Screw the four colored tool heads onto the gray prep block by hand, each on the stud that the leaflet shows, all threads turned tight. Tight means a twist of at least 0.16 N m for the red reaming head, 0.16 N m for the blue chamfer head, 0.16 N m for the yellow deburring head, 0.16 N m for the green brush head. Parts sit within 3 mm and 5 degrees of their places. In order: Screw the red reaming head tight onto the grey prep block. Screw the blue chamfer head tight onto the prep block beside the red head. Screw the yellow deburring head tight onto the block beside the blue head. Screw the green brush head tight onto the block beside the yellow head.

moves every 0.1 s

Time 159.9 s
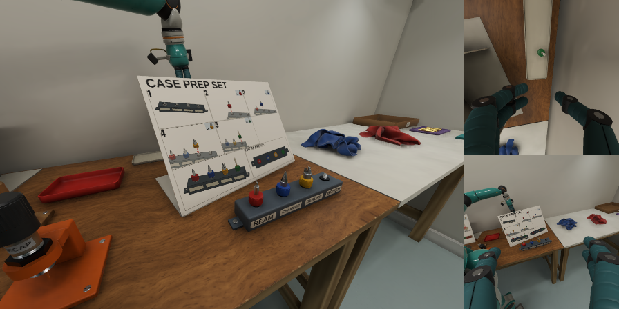C522 R574451220482534592598504518126t500425646i512574647m488574647e602502150 L457507397503597522451482585041t500530646i512471646m488471646e409454326 E541522

L475535509485452495500
L476539508487452497500
L479540507490454498500
L485539505493460499500
L492534502496470500500
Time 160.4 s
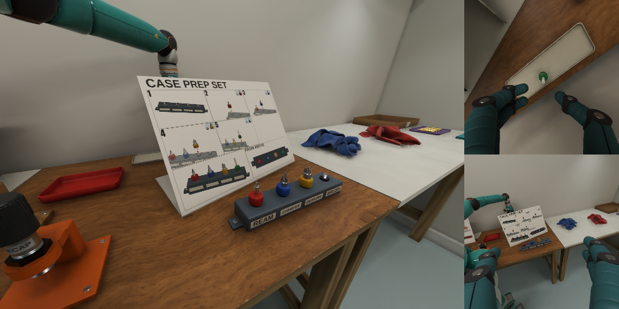C522 R574451220482534592598504518126t500425646i512574647m488574647e602502150 L445527400500600501402500520041t500530646i512471646m488471646e418464330 E541522

L497526501499480500500
L499514500501489500500
hold
L500500500
hold
hold
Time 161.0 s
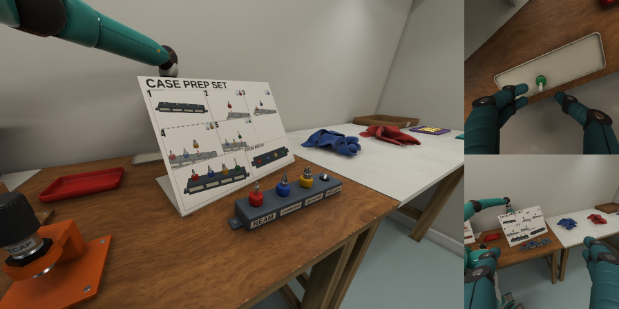C522 R574451220482534592598504518126t500425646i512574647m488574647e602502150 L445535401500600500400500500041t500530646i512471646m488471646e419467331 E541522

hold
hold
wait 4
L500517501
L500533501
L500537501
